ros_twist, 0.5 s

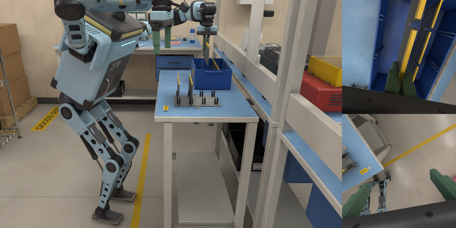R 484 -399 1177, 1 0 -100, 0 -100 0, 110. L 520 278 1066, 0 1 -100, 96 29 0, 3. Base. Camera 793 -1332 1348, -26 88 -40, 96 29 1

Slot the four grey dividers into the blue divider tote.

right_twist: {linear: {x: 0.000, y: 0.000, z: 0.000}, angular: {x: 0.00, y: 0.00, z: 0.00}}
right_gripper: {position: 0.110}
left_twist: {linear: {x: 0.001, y: -0.001, z: -0.031}, angular: {x: 0.02, y: 0.01, z: 0.00}}
left_gripper: {position: 0.001}
cmd_vel: {linear: {x: 0.000, y: 0.000}, angular: {z: 0.000}}
